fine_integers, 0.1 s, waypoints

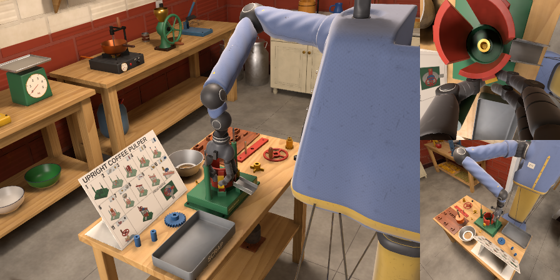R 561 -125 123, 10 -3 -99, -99 -6 -10, 13, tips 0 -18 176, 15 21 179, -15 13 176. Base. Camera -177 1094 1057, 47 -75 -47, -86 -50 -6
56112,-12533,12329,-22524,21165,-1481,1301,0,-1819,17597,1517,2131,17867,-1517,1334,17622,0,0,0

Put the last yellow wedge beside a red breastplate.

56029,-12535,10846,-22505,21148,-1485,105,0,-1285,17422,1517,1278,17569,-1517,1405,17631,5,4,3
